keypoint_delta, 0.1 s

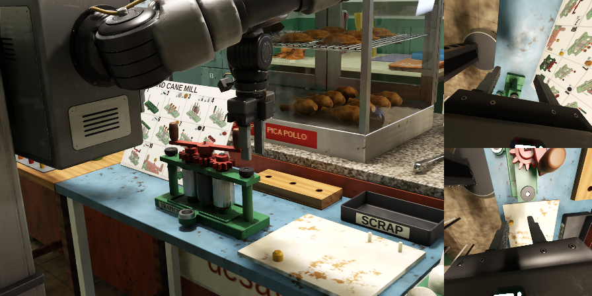R 49 343 1072, 0 100 0, 61 0 80, 40. L -266 316 1394, 0 100 0, 70 0 72, 70. Base. Camera 557, -1 30 95, 100 5 0

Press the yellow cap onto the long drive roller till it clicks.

R515542465497500502501500499 L500500500 B500500500
